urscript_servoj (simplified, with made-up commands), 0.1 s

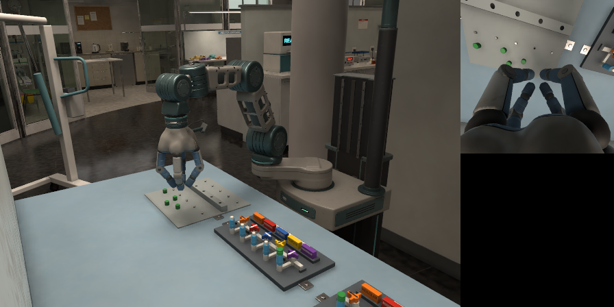R joints 38 -56 20 77 -2 83 -41, 580 32 105, 0 0 -100, 48 88 0, 21, tips 0 -20 157, 20 0 157, 0 20 158, -20 0 157. Torso joints 497. Base. Camera 928 916 502, -47 -82 -32, -86 51 -3
servoj([0.6613, -0.9855, 0.3453, 1.3388, -0.0312, 1.4565, -0.7165])
rq_move(221)
set_thumb([0.000, -0.020, 0.157])
set_index([0.020, 0.000, 0.157])
set_middle([0.000, 0.020, 0.158])
set_ring([-0.020, 0.000, 0.157])
set_torso([0.497])
set_base([0.000, 0.000, 0.0000])

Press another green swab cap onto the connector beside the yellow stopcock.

servoj([0.7057, -0.9593, 0.3580, 1.3533, -0.0373, 1.4315, -0.7913])
rq_move(220)
set_thumb([0.000, -0.021, 0.158])
set_index([0.021, 0.000, 0.158])
set_middle([0.000, 0.021, 0.158])
set_base([0.000, 0.000, 0.0002])
